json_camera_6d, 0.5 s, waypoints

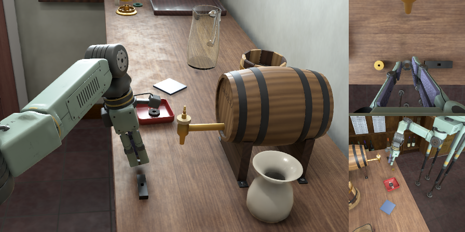R -86 88 999, 21 81 55, 15 53 -84, 24. Camera 637, 6 -85 -52
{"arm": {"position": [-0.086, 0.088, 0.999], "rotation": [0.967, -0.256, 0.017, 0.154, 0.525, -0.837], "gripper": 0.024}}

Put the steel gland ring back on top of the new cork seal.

{"arm": {"position": [-0.065, -0.029, 0.929], "rotation": [0.967, -0.255, 0.017, 0.153, 0.525, -0.837], "gripper": 0.020}}
